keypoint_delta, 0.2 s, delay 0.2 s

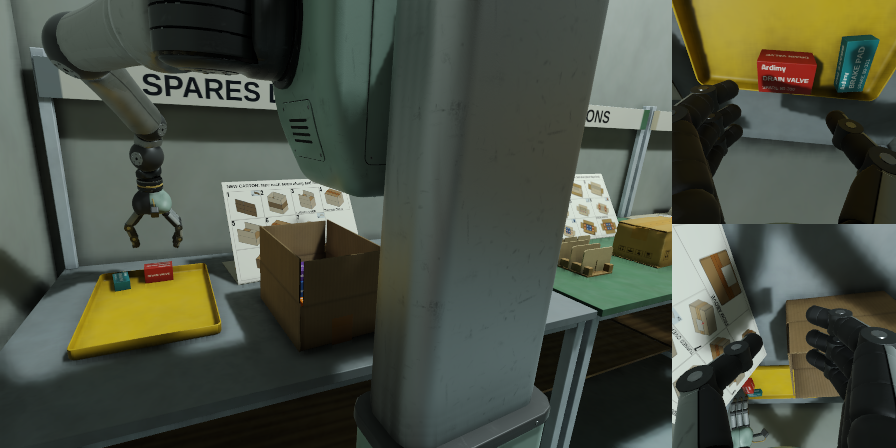R 79 152 990, -17 98 -7, 44 1 -90, 40, tips 0 -29 145, 23 28 147, 0 28 147, -23 28 147. L -479 310 950, -6 99 15, -91 1 -42, 79, tips 0 49 145, 23 -48 146, 0 -48 147, -23 -48 147. Base. Camera 1247, 1 25 97, 100 -3 0

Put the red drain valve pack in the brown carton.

R499500501499501503503501495t500500500i500500500m500500500r500500500 L501525496496499498505499502t500500500i500500500m500500500r500500500 B500500500
